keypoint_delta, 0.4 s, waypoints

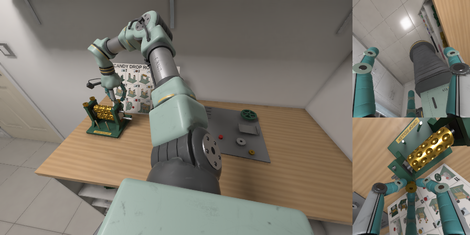R -305 414 589, -1 100 0, -16 0 99, 24, tips 0 -20 147, 17 10 147, -18 10 147. L -422 147 -22, 0 100 0, 18 0 98, 142, tips 0 82 147, 71 -41 147, -71 -41 147. Base. Head -80 42. Camera 580, 0 67 74, 100 0 0

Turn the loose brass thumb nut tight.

R500500500489500516511500483t500505497i493497496m506496497 L500500500 B500500500 E500500
